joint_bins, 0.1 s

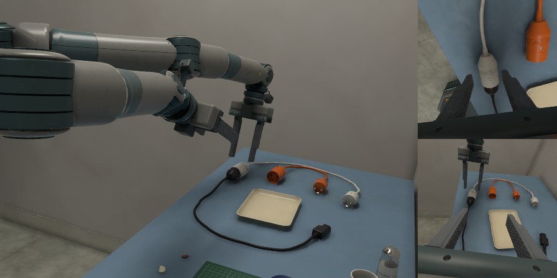R joints 93 -12 -100 82 -119 24 38, 541 440 1026, 17 85 -50, 98 -19 0, 76. L joints 90 36 111 37 74 92 7, 524 758 867, -5 -25 -97, 98 -20 0, 57. Torso joints 679. Camera 857 -525 1330, -31 90 -30, 93 35 7

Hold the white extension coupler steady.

128 128 128 128 128 128 128 152 124 127 130 129 130 125 128 103 128
